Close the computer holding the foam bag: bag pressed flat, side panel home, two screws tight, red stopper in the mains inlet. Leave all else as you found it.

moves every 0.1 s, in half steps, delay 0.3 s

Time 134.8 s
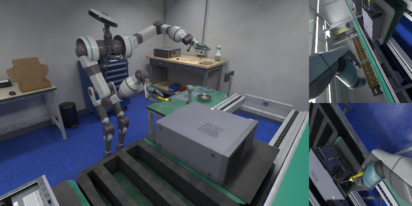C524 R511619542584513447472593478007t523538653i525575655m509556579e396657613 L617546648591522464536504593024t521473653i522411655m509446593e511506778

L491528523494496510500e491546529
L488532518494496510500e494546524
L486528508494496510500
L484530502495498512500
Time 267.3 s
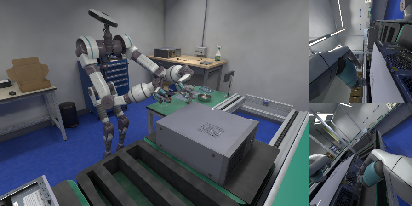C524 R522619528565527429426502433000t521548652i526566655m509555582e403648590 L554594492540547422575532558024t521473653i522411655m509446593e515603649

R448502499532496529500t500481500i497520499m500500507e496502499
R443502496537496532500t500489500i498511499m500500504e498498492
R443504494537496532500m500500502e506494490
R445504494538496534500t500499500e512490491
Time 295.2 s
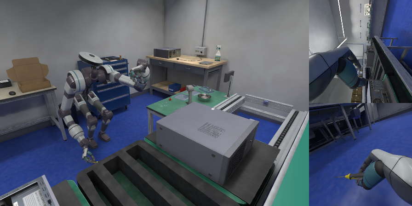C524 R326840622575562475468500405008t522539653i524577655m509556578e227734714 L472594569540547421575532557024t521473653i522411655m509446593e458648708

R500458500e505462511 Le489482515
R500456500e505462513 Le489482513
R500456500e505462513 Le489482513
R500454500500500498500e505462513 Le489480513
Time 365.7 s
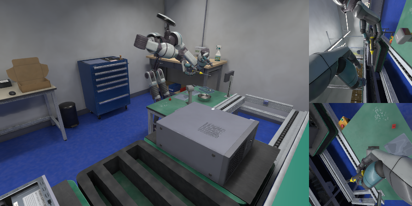C524 R599604677585517450470593479014t522540653i534573654m509575654e468533671 L641588693542547423574531560024t521473653i522411655m509446593e650631842

hold
hold
hold
B500499500
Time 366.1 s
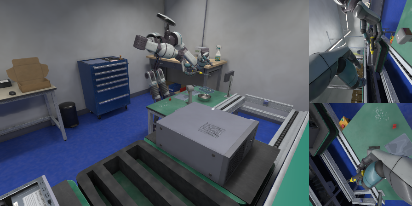C524 R599604677585517450470593479014t522540653i534573654m509575654e468534671 L641588693542547423574531560024t521473653i522411655m509446593e650630842

B500498500
B500496500
B500494500
B500492500
B501490500
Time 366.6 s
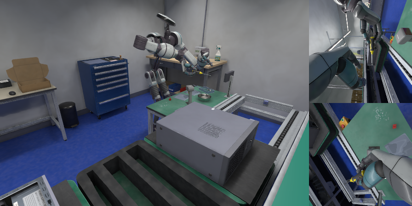C524 R599604677585517450470593479014t522540653i534573654m509575654e467534670 L641588693542547423574531560024t521473653i522411655m509446593e649630842

B501488499
B500486499
B500485500
B500484500
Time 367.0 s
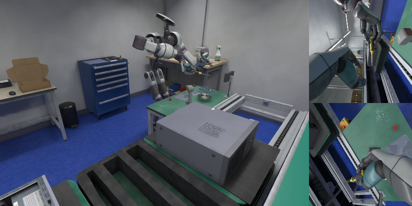C524 R596604673585517450470593479014t522540653i534573654m509575654e465534667 L638588689542547423574531559024t521473653i522411655m509446593e647630838

B501482500
B501480499
Rt500519494m500492497 B501478499
B500477499
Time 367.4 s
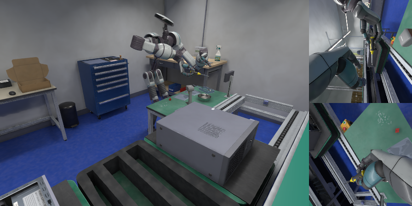C524 R592604669585517450470593479014t522540653i534573654m509575654e460534662 L634588685542547423574531559024t521473653i522411655m509446593e642630833

B500475500
B501474500
B501473499
B501471499
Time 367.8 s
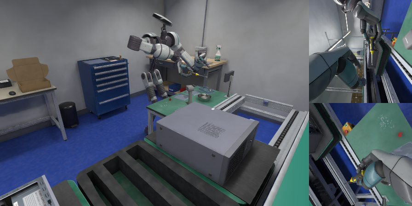C524 R585604662585517450470593480014t522540653i534573654m509575654e453534655 L627588678542547422574531559024t521473653i522411655m509446593e635630826

B501470499
B501469499
B501467499
B501466500
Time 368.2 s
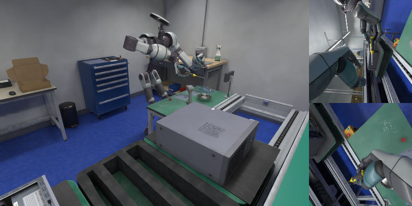C524 R577604653585517450469593480014t522540653i534573654m509575654e445534646 L619588669542547422574531559024t521473653i522411655m509446593e627630817

B501465500
B501464499
B501463499
B501463499
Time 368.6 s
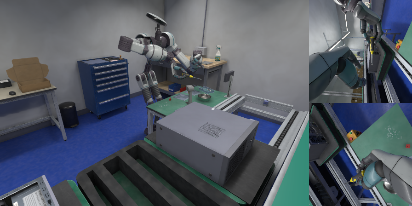C524 R567604643585517450470593480014t522540653i534573654m509575654e435534636 L609588658542547422574531559024t521473653i522411655m509446593e618630806

B501462499
B501461499
B501460499
B501459499
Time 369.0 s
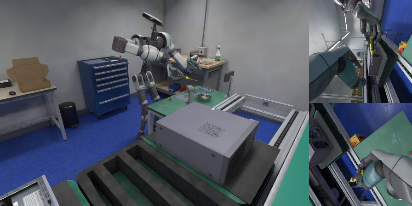C524 R556604631585517449469593480014t522540653i534573654m509575654e423534625 L598588647542547422575531559024t521473653i522411655m509446593e607630794

B501459499
B501459499
B501459499
B501458499
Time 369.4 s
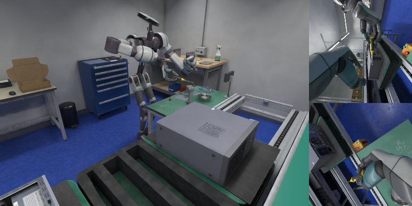C524 R544604618584517449469593480014t522540653i534573654m509575654e411534612 L586588634541547422575531559024t521473653i522411655m509446593e595630781

B501458499
B501457499
B502457499
B502458499
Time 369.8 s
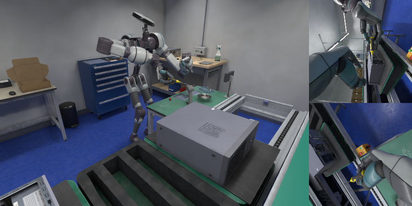C524 R532604605584517449469593480014t522540653i534573654m509575654e399534600 L574588621541547422575531558024t521473653i522411655m509446593e583630768

B501458498
B501458499
B501458499
B501459499
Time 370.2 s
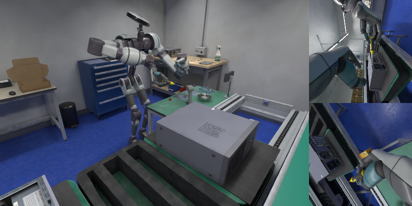C524 R519604592584517449469593480014t522540653i534573654m509575654e386534587 L561588607541547422575531558024t521473653i522411655m509446593e571630754

B501459499
B501460499
B501460499
B501461499
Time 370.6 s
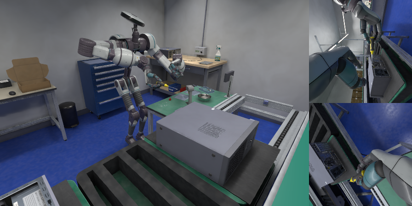C524 R506604579584517448469593480014t522540653i534573654m509575654e373534574 L548588594541547422575531558024t521473653i522411655m509446593e559630741

B501461499
B501462499
B501463499
B501464499
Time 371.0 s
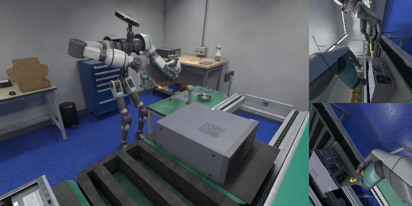C524 R494604566584517448469593480014t522540653i534573654m509575654e361534562 L536588581540547422576531558024t521473653i522411655m509446593e547630729

B501465499
B501466499
B501468499
B501469499
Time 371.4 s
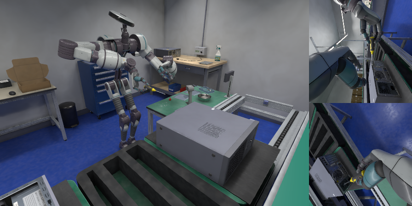C524 R483604555584517448469593480014t522540653i534573654m509575654e350534551 L525588570540547421576531557024t521473653i522411655m509446593e537630717

B501470499
B501471500
B501472500
B501474499
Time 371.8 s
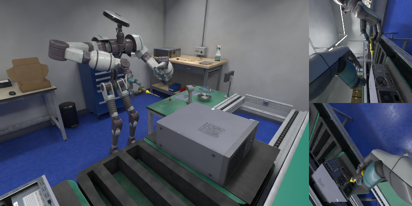C524 R473604545583517447469593480014t522540653i534573654m509575654e340534542 L515588560540547421576531557024t521473653i522411655m509446593e528630707

B501475499
B500477499
B500478500
B501480500
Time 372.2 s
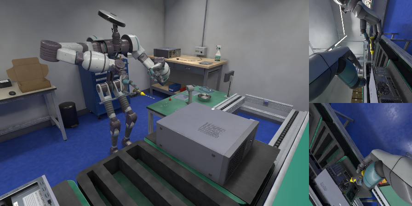C524 R464604536583517447469593480014t522540653i534573654m509575654e332534534 L507588551540547421576531557024t521473653i522411655m509446593e520630699

B501482500
B500483499
B500485499
B501487500
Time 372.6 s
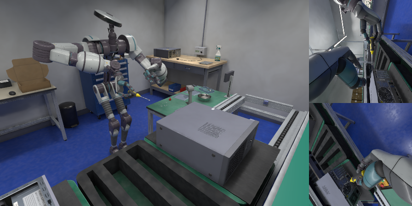C524 R458603530583517447469593480014t522540653i534573654m509575654e326534528 L500588545540547421576531557024t521473653i522411655m509446593e514630693

B501488500
B500490500
B500492500
B500494500
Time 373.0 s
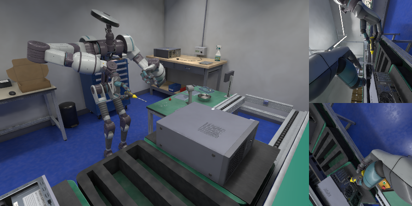C524 R453604525583517447469593480014t522540653i534573654m509575654e322534524 L496588540540547421576531557024t521473653i522411655m509446593e510630688

B500495500
hold
hold
hold
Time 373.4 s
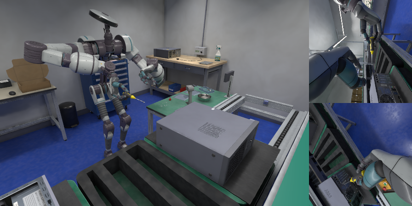C524 R451604523583517447469593480014t522540653i534573654m509575654e320534522 L494588538540547421576531557024t521473653i522411655m509446593e508630686

R505502495 L508500482
R509508487498502500500 L516500459
R515514480496504499500 L524500434e502480452
R518516475496504499500 L528502418e503474441
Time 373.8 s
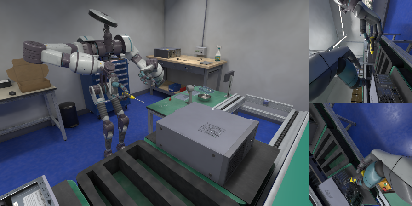C524 R451604523583517447469593480014t522540653i534573654m509575654e320534521 L494588537540547421576531557024t521473653i522411655m509446593e507630685

R522514472496504499500 L531500413e502470435
R520516474496504499500 L532500415e500470436
R519514477496504499500 L530498416e498468436
R519514477496504499500 L530500416e496466435
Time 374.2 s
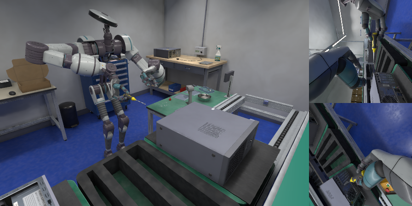C524 R454606518582515445469593479014t522540653i534573654m509575654e325535520 L499588523540547421576531557024t521473653i522411655m509446593e508625673

R520514474496504499500 L531500413e496462435
R520516474496504501500 L533500413
R518518475496504501500 L531500413
R520516474496504499500 L529500414498500500500
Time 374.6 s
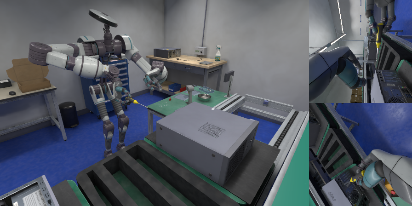C524 R459609513580513442469592477014t522540653i534573654m509575654e331537519 L506588505540547421576531557024t521473653i522411655m509446593e507617659

R521514476496504499500 L525502413
R521514476496504499500 L521506412
R523514476496504499500 L514510410
R523514476496504501500t502519494 L508512409
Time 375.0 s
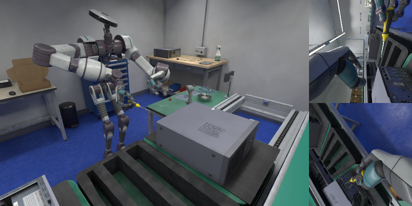C524 R463613507579511439468591475014t522540653i534573654m509575654e337539518 L513589486539547421576532557024t521473653i522411655m509446593e504608645

R523514476496504501500 L501514409e462438423
R523514478 L500516411500500500500e466424426
R520510480496502499500 L501512425e469424436
R515508486 L503510441e467434444
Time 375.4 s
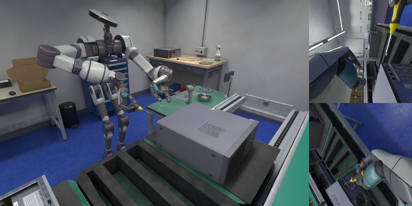C524 R468616502577509437467590473014t522540653i534573654m509575654e343540517 L516591467539547421576532556024t521473653i522411655m509446593e497597629

R510506491498502500500 L503506456e468448455
R507504494 L500504469e473462466
R503502497500502500500 L500502484e485480483
Re506494500 Le495492495
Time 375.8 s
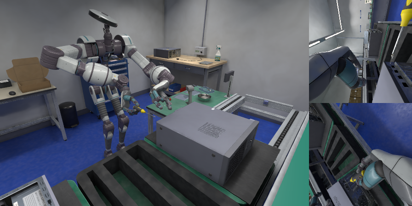C524 R472618498576507435467590471014t522540653i534573654m509575654e347542517 L516593452539547421576532556024t521473653i522411655m509446593e490583616

hold
L500500502
hold
R500500500
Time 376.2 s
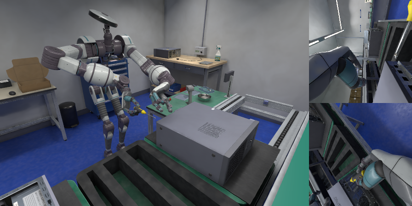C524 R472618497575507434466590472014t522540653i534573654m509575654e348541517 L516594449539547421576532556024t521473653i522411655m509446593e488580614

hold
hold
hold
R507500494501500498500
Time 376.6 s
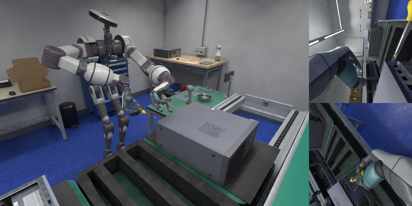C524 R472618497575507434466590472014t522540653i534573654m509575654e348541517 L516594449539547421576532556024t521473653i522411655m509446593e488580614

R511500487505498495500
R514500482507498494500
R514502482507500494500
R513502486507500494500
R512500489505500495500
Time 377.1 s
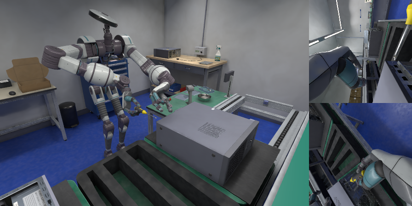C524 R474618495576507435469591473014t522540653i534573654m509575654e348542517 L516594449539547421576532556024t521473653i522411655m509446593e488580614

R508498492503500495500
R507500496
hold
hold
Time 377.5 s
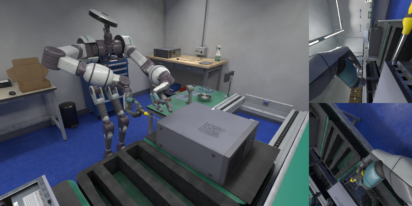C524 R477619492576506435472593477014t522540653i534573654m509575654e348542517 L516594449539547421576532556024t521473653i522411655m509446593e488580614

hold
hold
R500500498502500500500
hold
hold
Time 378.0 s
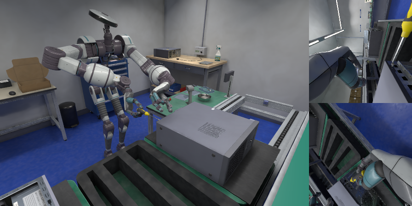C524 R477619492576506435473594478014t522540653i534573654m509575654e349543517 L516594449539547421576532556024t521473653i522411655m509446593e488580614

hold
hold
R502500501
R504500499
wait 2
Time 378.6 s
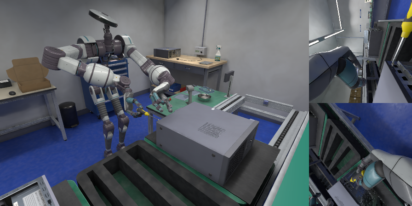C524 R477619492576507435473594478014t522540653i534573654m509575654e348543517 L516594449539547421576532556024t521473653i522411655m509446593e488580614

hold
hold
R500500500
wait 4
R502500500
R501500498
R501500498
hold
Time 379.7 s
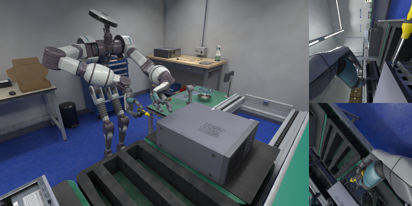C524 R478619491576507435473594478014t522540653i534573654m509575654e349543517 L516594449539547421576532556024t521473653i522411655m509446593e488580614

R502500500
hold
R501500498
R501498498
Rt500520494i497487496
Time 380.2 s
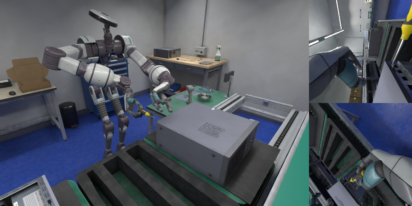C524 R478619491576507435473594478014t522540653i534573654m509575654e349543517 L516594449539547421576532556024t521473653i522411655m509446593e488580614

R502500500
R501500498
R500500500
hold
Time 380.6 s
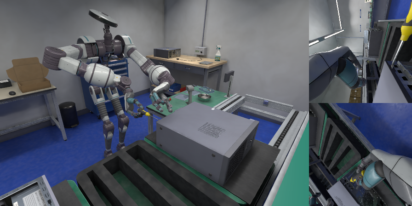C524 R479619491576507435473594478014t522540653i534573654m509575654e349543517 L516594449539547421576532556024t521473653i522411655m509446593e488580614

R500500500
hold
hold
hold
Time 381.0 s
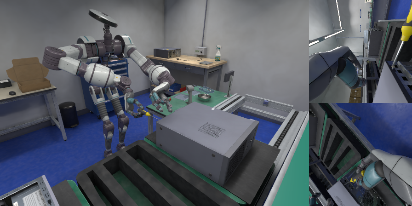C524 R479619491576507435473594478014t521540653i534573654m509575654e349543517 L516594449539547421576532556024t521473653i522411655m509446593e488580614

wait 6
R499500502
R497500503
hold
hold
hold
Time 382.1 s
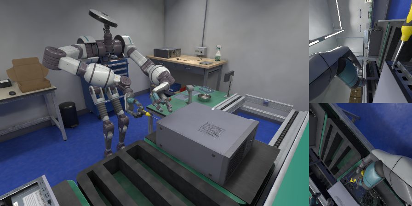C524 R478619491576507435473594478014t521540653i534573654m509575654e349543517 L516594449539547421576532556024t521473653i522411655m509446593e488580614

Rt502520494m500493498
hold
hold
hold
hold
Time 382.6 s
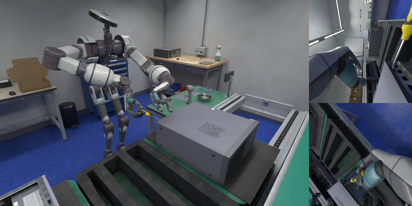C524 R478619491576507435473594478014t521540653i534573654m509575654e349543517 L516594449539547421576532556024t521473653i522411655m509446593e488580614

R498500500
R496500499
hold
R498498499
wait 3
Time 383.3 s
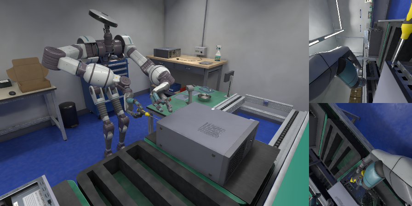C524 R478619491576507435473594478014t522540653i534573654m509575654e348543517 L516594449539547421576532556024t521473653i522411655m509446593e488580614

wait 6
R502500500
hold
hold
R500500500
hold
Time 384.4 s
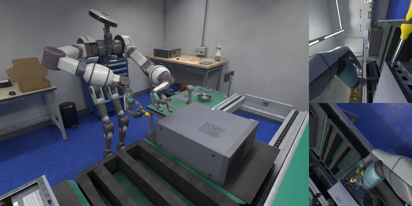C524 R478619491576507435473594478014t522540653i534573654m509575654e348543517 L516594449539547421576532556024t521473653i522411655m509446593e488580614

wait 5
R502500500
hold
R502500500
R501500498
hold
hold
